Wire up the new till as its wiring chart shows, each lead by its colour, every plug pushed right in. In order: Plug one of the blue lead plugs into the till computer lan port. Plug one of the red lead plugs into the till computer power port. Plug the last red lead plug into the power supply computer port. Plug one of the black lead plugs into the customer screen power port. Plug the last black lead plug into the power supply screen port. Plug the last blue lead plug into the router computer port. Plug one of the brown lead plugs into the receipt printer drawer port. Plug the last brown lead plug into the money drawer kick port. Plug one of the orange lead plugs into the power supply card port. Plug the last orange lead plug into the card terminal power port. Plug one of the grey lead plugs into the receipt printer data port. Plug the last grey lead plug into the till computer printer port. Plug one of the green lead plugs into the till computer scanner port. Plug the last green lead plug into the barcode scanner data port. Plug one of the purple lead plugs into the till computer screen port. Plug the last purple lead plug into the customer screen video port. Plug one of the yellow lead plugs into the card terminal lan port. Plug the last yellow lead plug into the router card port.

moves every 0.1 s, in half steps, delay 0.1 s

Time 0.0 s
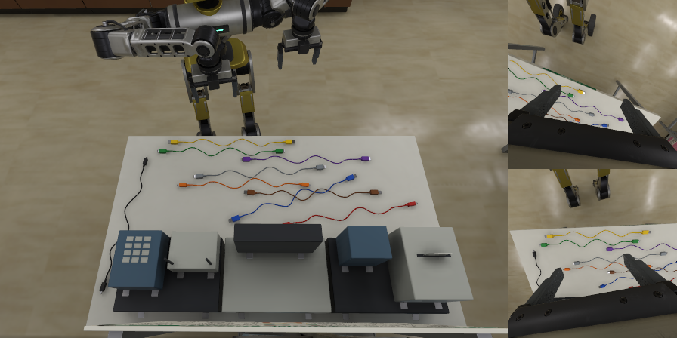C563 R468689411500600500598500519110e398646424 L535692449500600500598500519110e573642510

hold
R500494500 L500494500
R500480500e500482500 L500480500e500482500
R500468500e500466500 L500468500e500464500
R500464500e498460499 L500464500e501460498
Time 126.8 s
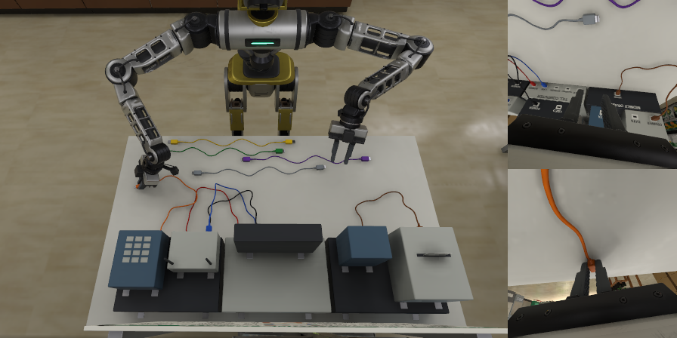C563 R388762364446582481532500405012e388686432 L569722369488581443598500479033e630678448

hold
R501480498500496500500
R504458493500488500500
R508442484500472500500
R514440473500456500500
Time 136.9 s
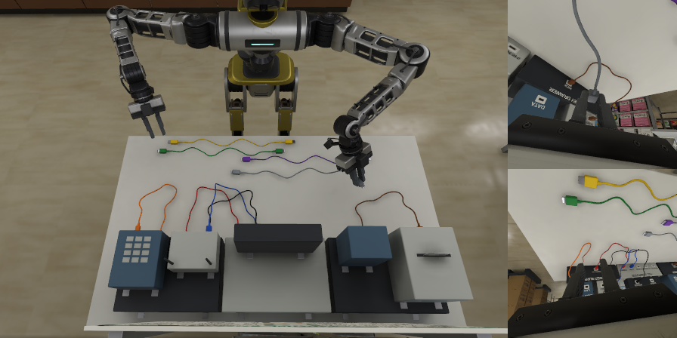C563 R414722395520581445594500535028e377682493 L588728352532582453583500556017e617667427

L584504436498564499500e529512543
L576506434500558500500e511510517
L561510424500548500500
L543518410498534499500
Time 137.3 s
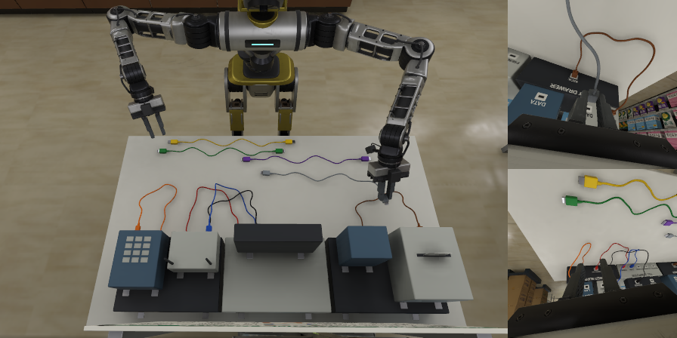C563 R414722395520581445594500535028e377682493 L606728337508582443599500514017e624670436

L524522413498520499500
L509520432
L499512459
hold
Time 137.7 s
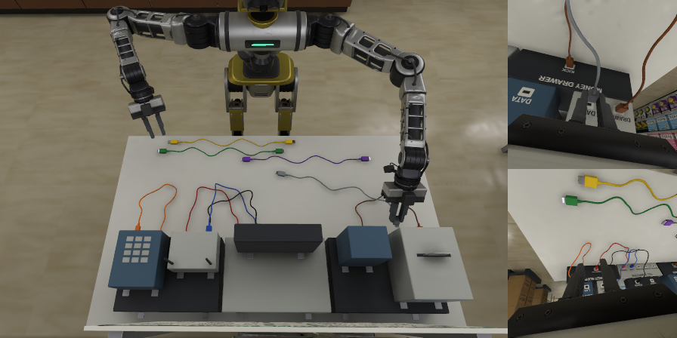C563 R414722395520581445594501535028e377682493 L611732321501581442600500501017e616674425

hold
hold
L500502500
L499502497
L499502493502502501500
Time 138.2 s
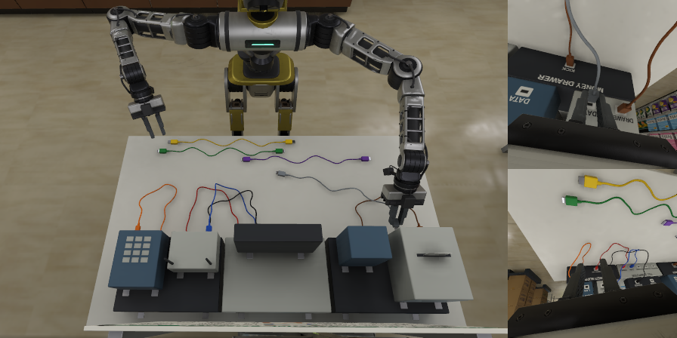C563 R414722395520581445594500535028e377682493 L611732320501581442600500501017e615675423

L500500491
L500500491
L498500490
L499502488
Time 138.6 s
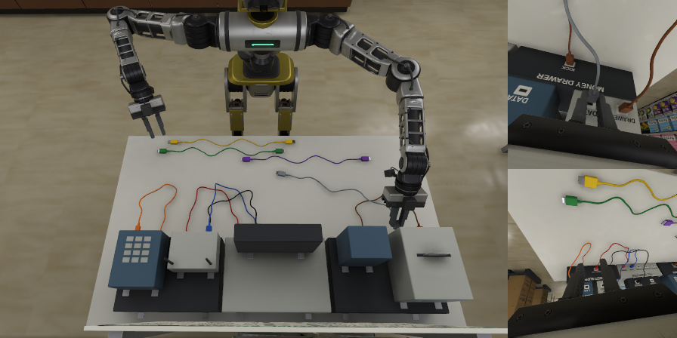C563 R414722395520581445594500535028e377682493 L611733318500582443600500500017e613676421

L501502489
L500500491
L500498491
L501500489
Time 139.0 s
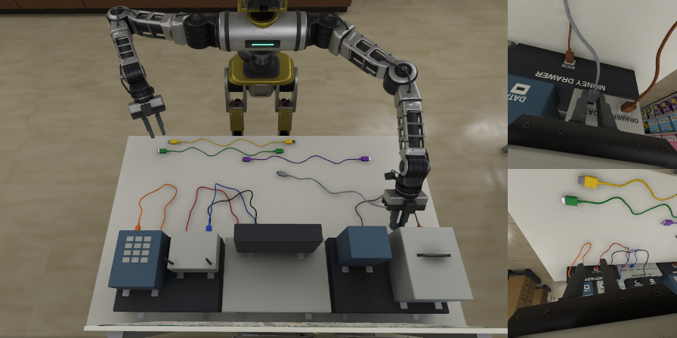C563 R414722395520581445594500535028e377682493 L611733316500582443600500500017e611676419

L499502488
L498502487497500501500
L499502486
L499502484
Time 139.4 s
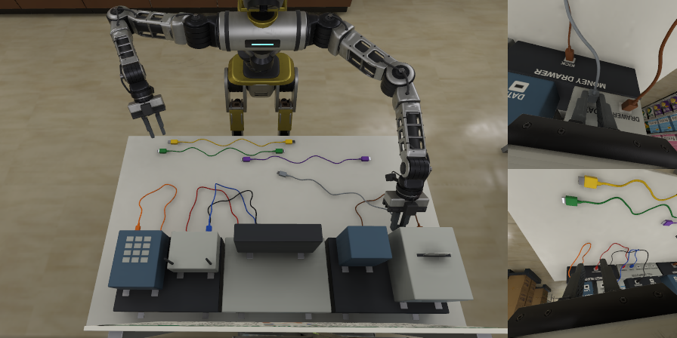C563 R414722395520581445594500535028e377682493 L611732315500582443600500500017e609677417

L499502484
hold
hold
hold
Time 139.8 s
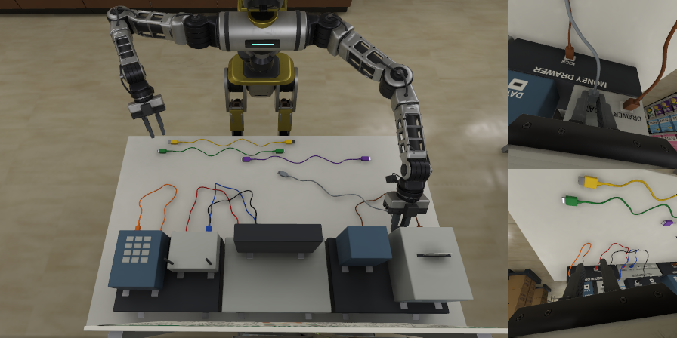C563 R414722395520581445594500535028e377682493 L611732314500582442600501500017e608678416

hold
L498502490
L499502486496500498500
L499502481494500499500
L499502481494500499500
hold
